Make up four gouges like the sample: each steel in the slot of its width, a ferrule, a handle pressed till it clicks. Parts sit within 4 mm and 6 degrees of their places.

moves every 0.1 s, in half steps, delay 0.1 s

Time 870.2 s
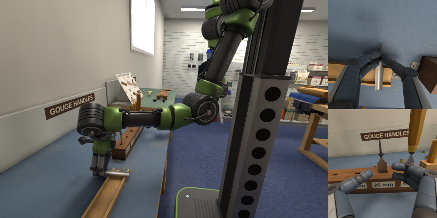C516 R470580460400502508508499600036t500473629i512526630m488526630e593537511 L447595371492600500510500600005t500508645i512487647m488487647e532534380

R503468492493498500500 L500478503501500506500
R499434487484494498500 L497456505502500514500
R495396479477490498500 L489438512504500525500
R486376475472486495500 L482434522504500535500
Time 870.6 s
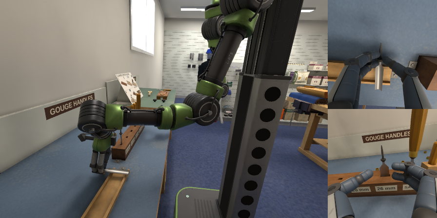C516 R470572458400503505505506600036t500473629i512526630m488526630e595536512 L446590371486599501510500600005t500508645i512487647m488487647e535535380

R471372472470488493500 L472434529506502543500
R452378471469490492500 L465436539506502546500
R430390474469492492500 L459438544505502548500
R412400482468494490500 L456440547505500548500
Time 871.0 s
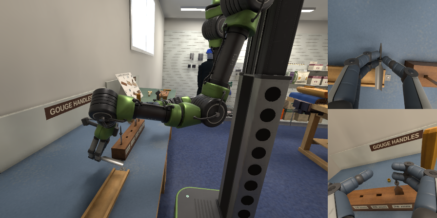C516 R463552453400508498500523597037t500473629i512526630m488526630e594536510 L440579377461592505511500599005t500508645i512487647m488487647e542537383

R402412503469498488500 L458444551505500548500
R398420526470502483500 L461444551508500547500
R400432557471506479500 L466448554508500547500t500490496
R403438581470508476500 L472450556507500549500
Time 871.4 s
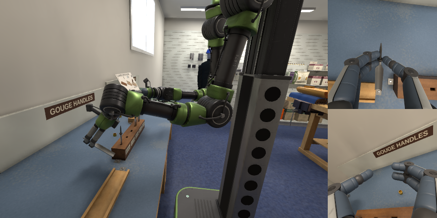C516 R446538456401515496502539592037t500473629i512526630m488526630e583539503 L433570385438578508511499599005t500508645i512487647m488487647e548538386

R407444599471510472500 L480454562507500549500
R410448605473512469500 L490458569507500549500
R415446609474512467500 L503462576508500547500
R416444610477514467500 L515468582508500547500
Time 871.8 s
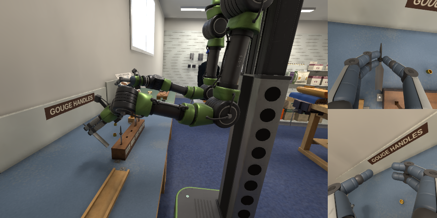C516 R430530472405530498515552584037t500473629i512526630m488526630e570539499 L429562396419558510511498599005t500509645i512487646m488487647e557539389

R421442611477516464500 L530472588508500547500
R424440610478516462500 L543476595510500549500
R430440605478518462500 L558478598510500549500
R437444598480518466500 L570482602510500549500
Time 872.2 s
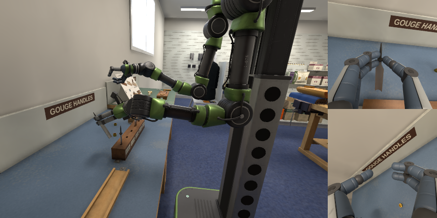C516 R417521490413549500532557576037t500473629i512526630m488526630e551537500 L435558412407534512512496599005t500509645i512487646m488487647e571539390

R449450582484516471500 L580486604508500547500
R463460562487512476500 L588490604507500545500
R479474539492508484500 L591498597504498540500
L588506587501498533500
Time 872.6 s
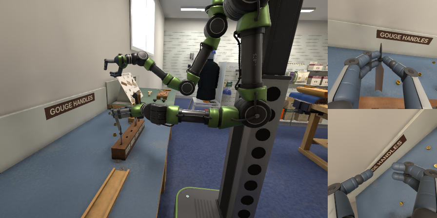C516 R410514502421561502546557568037t500473629i512526630m488526630e537532504 L448555429401509513512495599005t500509645i512487646m488487647e584537384

L577514575497498525500
L568520563493498520500
L551524549491496513500
L538524537490496510500i500511495m500511495
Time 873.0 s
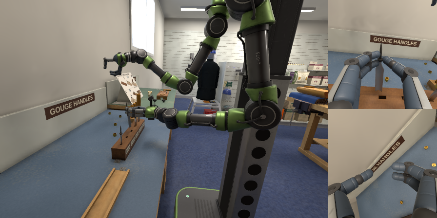C516 R410514503422562502548557567037t500473629i512526630m488526630e536532504 L459558440401497511511499599005t500509645i512487646m488487647e585535376

L522516521
L512508511
hold
hold
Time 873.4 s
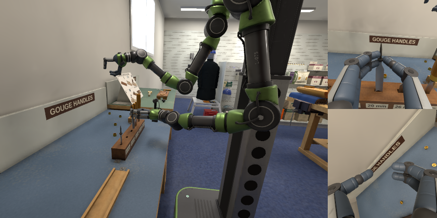C516 R410514503422562502548557567037t500473629i512526630m488526630e536532504 L462560443401495509509503600005t500509645i512487646m488488646e584535374

hold
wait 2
L503498500500498503500
L500500500499494504500
L498502499498490506500
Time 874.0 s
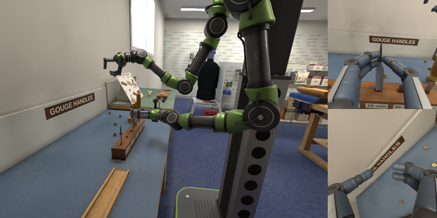C516 R410514503422562502548557567037t500473629i512526630m488526630e536532504 L462560443401494508508503600005t500509645i512487646m488488646e583536374

L497502498498488506500
L497502498498490506500
L497502498
hold
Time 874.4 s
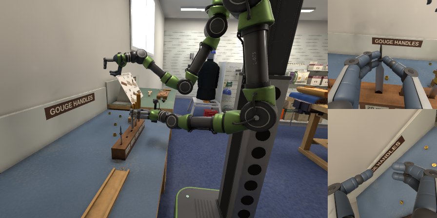C516 R410514503422562502548557567037t500473629i512526630m488526630e536532504 L461561443400491503503504600005t500509645i512487646m488488646e581536374

hold
L501500498
L501504498
L501508498
L501512498
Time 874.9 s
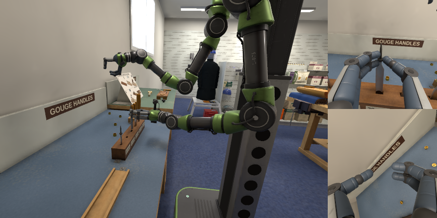C516 R410514503422562502548557567037t500473629i512526630m488526630e536532504 L461561443400491503503504600005t500509645i512487646m488488646e581536375

L503512500
L503514500
L503512500
L501514498
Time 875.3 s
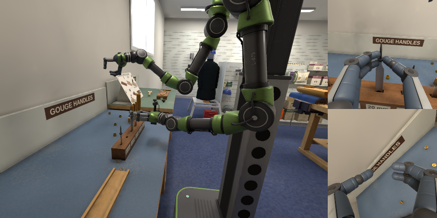C516 R410514503422562502548557567037t500473629i512526630m488526630e536532504 L461563442400491503503504600005t500509645i512487646m488488646e580536375

L501512498
L501512498
L503512500
L503514500
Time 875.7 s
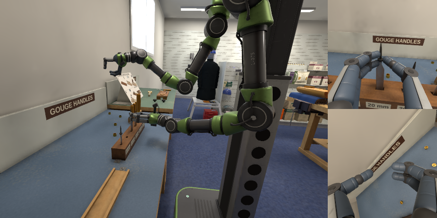C516 R410514503422562502548557567037t500473629i512526630m488526630e536532504 L461566442400491503503504600005t500509645i512487646m488488646e580537376

L503514500
L501512498
L501512498500502500500
L501512498
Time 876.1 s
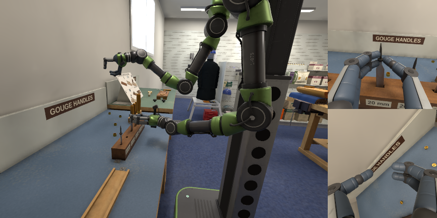C516 R410514503422562502548557567037t500473629i512526630m488526630e536532504 L461568442400491503503504600005t500509645i512487646m488488646e579537376

L503514500
L502512501
L502510501
hold
